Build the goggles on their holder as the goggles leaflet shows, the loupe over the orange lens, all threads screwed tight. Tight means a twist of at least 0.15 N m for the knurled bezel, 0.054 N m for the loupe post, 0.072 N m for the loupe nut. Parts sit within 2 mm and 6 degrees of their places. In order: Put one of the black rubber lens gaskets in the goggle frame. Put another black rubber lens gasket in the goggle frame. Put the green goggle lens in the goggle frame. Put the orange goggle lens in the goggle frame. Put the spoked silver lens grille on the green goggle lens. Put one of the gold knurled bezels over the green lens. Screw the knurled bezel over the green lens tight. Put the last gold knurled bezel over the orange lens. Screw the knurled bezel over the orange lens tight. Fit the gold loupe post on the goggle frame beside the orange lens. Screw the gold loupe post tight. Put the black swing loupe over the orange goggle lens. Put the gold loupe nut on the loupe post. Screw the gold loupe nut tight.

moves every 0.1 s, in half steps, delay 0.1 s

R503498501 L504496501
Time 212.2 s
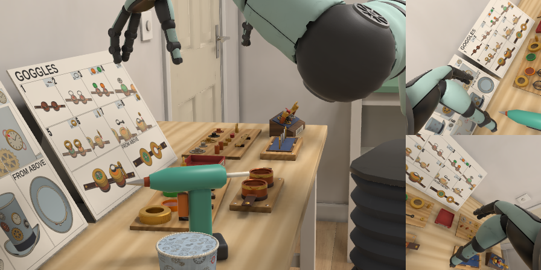C513 R532521559500600500419500559081t513490603i518589604m503590605e590469609 L480518458500600500581500441080t513510603i518411604m503411605e533512392

R504492501e503488495 L504490501e501490497
R506478498e511464488 L504478499e508470493
R506464498501500502500e516444484 L506466498501500502500e510454493
R506452498e517434482 L506452498e510442493
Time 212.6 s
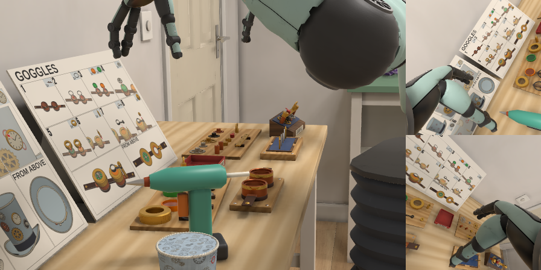C513 R532517559500600500419500558081t513490603i518589604m503590605e592462607 L480514458500600500581500441080t513510603i518411604m503411605e535507391

R506444498e519430481 L506442498e508430493
R504448501e516438484 L504448501e505438496
R501454504e513446488 L503454503e503444497
R501458504e509450489 L501458502e505448496
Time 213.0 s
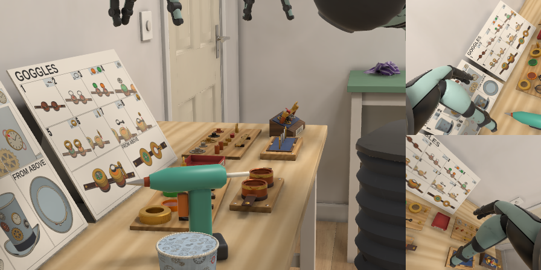C513 R532507558500600500419499558081t513490603i518589604m503590605e596450604 L481504458500600501581501441080t513510603i518411604m503411605e536495390

R501460502e508450487 L501458502e505448496
R502460499e507452487 L503458501e503452497
R504458501e507452489 L504458501e501454497
R503458501e507450489 L504456501e503450497
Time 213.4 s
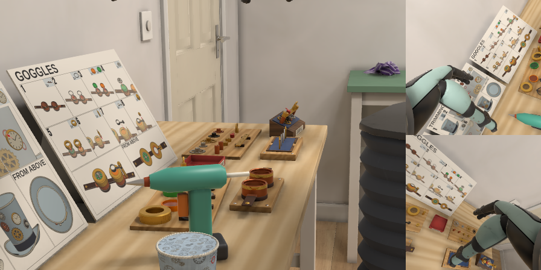C513 R532497559500600500419500558081t513490603i518589604m503590605e599436601 L481494458500600501581500441080t513510603i518411604m503411605e537481389

R503462501e505450488 L503460501e503452497
R503470501e501454489 L501470502500500500500e503458497
R501484502e500470492 L501484502e501474497
Re499490496
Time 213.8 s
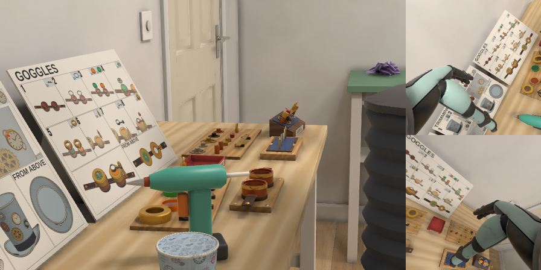C513 R532491559500600500419500558081t513490603i518589604m503590605e600428599 L480488458500600500581500441080t513510603i518411604m503411605e538473388

R503500501
hold
R504494501
hold
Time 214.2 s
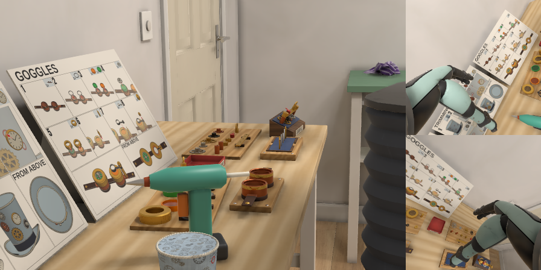C513 R531491559500600500419500558081t513490603i518589604m503590605e599427599 L480488458500600500581500441080t513510603i518411604m503411605e538472388

L506498498500498500500
L503510495499494496500e498508501
L498528494498488494500e491526505
L494548495498480492500e487540506
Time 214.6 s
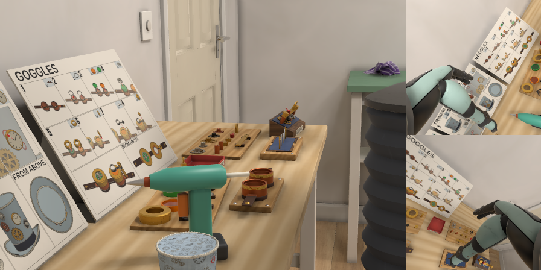C513 R532491559500600500419500558081t513490603i518589604m503590605e600427599 L480491457502600500583498444080t513510603i518411604m503411605e538473388

Re498502501 L496568499496476489500e485554511
L498582513496472487500e477568520
L502588533496472489500e468572533
L508590552498474492500e465578542
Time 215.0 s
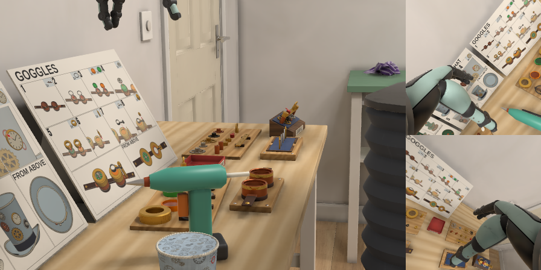C513 R531491559500600500419500558081t513490603i518589604m503590605e600427599 L479507459512599499592489462080t513510603i518411604m503411605e534485391

L513580574497478497500e459578555
L518566591497484503500e453570569
L524550602499490509500e454560575
L527532605502494512500e456548579
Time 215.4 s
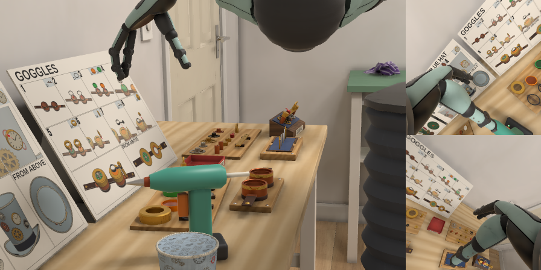C513 R531491559500600500419500558081t513490603i518589604m503590605e600427599 L482526479512599497597488477080t513510603i518411604m503410605e522503407

L529516598503496516500e461536575
L527506580505498515500
L525498559504502511500
L517496534502502508500
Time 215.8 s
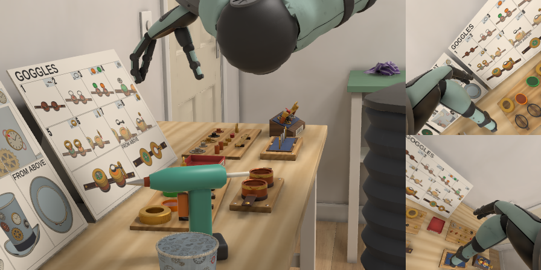C513 R531491559500600500419500558081t513490603i518589604m503590605e599427599 L486529496503600499598497479080t513510603i518411604m503410605e515508419

L509496514
hold
hold
hold
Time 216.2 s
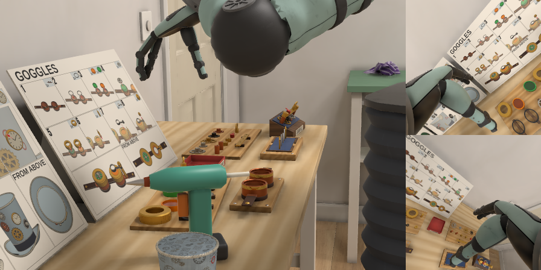C513 R532491559500600500419500558081t513490603i518589604m503590605e599427599 L487529499500600500598500478080t513510603i518411604m503410605e514509423

hold
hold
L504494501
L506492500
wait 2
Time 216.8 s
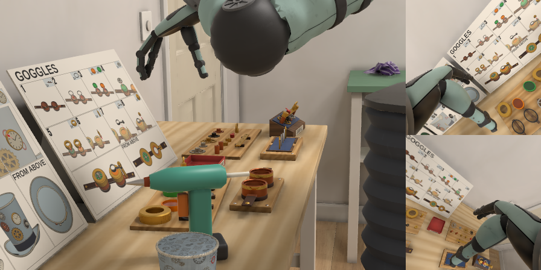C513 R532491559500600500419500558081t513490603i518589604m503590605e599427599 L487529499500600500598500478080t513510603i518411604m503410605e513509423

L503496501
hold
hold
hold
Li501500500m501500500
Li502500500
Lm502500500
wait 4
L511518503501510502500t500498501i500505501m500503500
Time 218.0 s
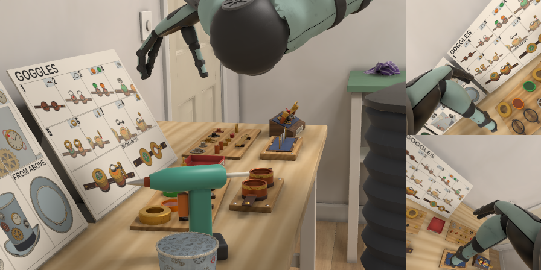C513 R531491559500600500419500558081t513490603i518589604m503590605e599427599 L487529499500600500598500478080t513510603i520411604m506411605e513509423

L518540505501518502500t500492501i500511501m500508500
L523562505500520500500t500488501i500514501m500512500
L525578505500520500500t500489501i500512500m500512500
L525586507501522502500t500491500i500504500m500512500
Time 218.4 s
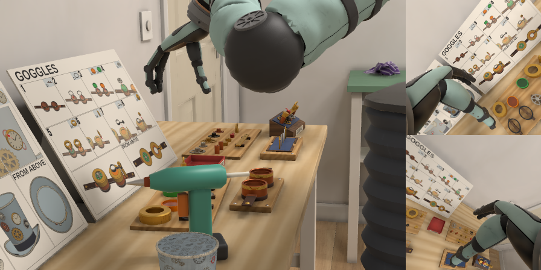C513 R532491559500600500419500558081t513490603i518589604m503590605e599427599 L490537500500600500595500468072t513505604i520422606m506418605e519516421

L525586507501522502500t500495499i500504500m500505500
L525586505500520500500t500497498m500504500
L523582505502518499500t500502500m500503500
L516568503503514501500t500491500i500507499m500508499
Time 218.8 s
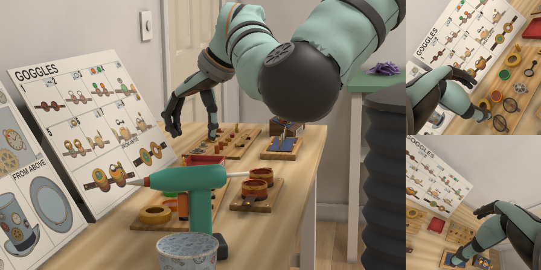C513 R532491559500600500419500558081t513490603i518589604m503590605e599427599 L495557501500600500588500453053t513495605i520429606m506428605e528523417

L509552501501510502500t500499500i501500500m500501500
L504528501500506500500t500490499i500503499m500503499
Lt500501499i500497500m500497500
Lt500501500
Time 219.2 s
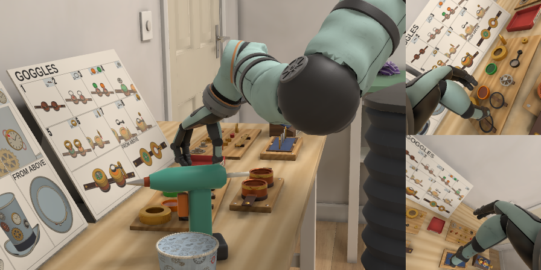C513 R532491559500600500419500558081t513490603i518589604m503590605e599427599 L497570502500600500584500446045t513490605i520432605m506433605e532526416

hold
L503492501
L503472501500510500500
L504452501500522500500
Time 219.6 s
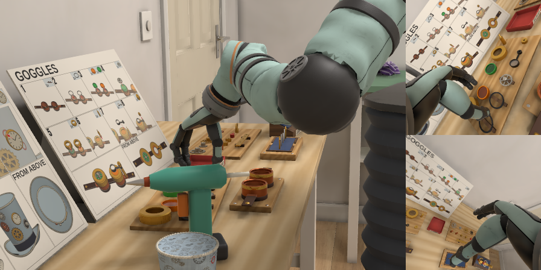C513 R532491559500600500419500558081t513490603i518589604m503590605e599427599 L496569502500600500584500446048t513491605i520430605m506430605e532526416

L505454503500528500500
L505472503500530500500
L503506503500530500500
L501540504500532500500
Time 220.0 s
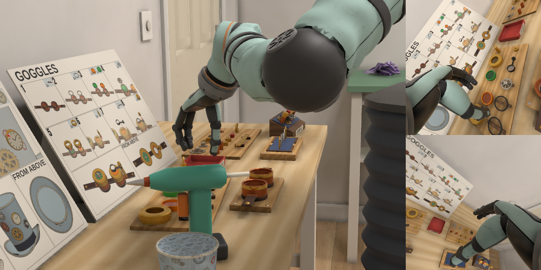C513 R531491559500600500419500558081t513490603i518589604m503590605e599427599 L497561502499600500571501430048t513491605i520430605m505430605e527518412

L502564506500532500500
L502574506500530500500
L501566504500526500500
L501548504500522500500
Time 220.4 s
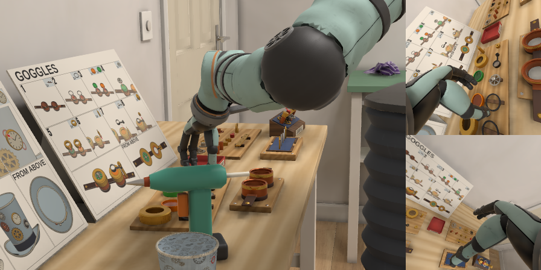C513 R532491559500600500419500558081t513490603i518589604m503590605e599427599 L497574503500600500553500415048t513491605i520430605m505430605e527518413

L501524502500512500500
L503504501
hold
hold
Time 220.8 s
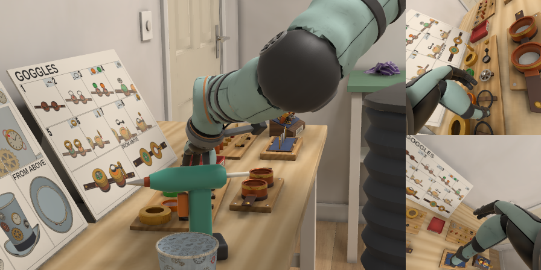C513 R531491559500600500419500558081t513490603i518589604m503590605e600427599 L496582504500600500544500410048t513491605i520430605m505430605e526519414

L500508500502506499500
L497520499502512499500
L497518499500508500500
L500512500
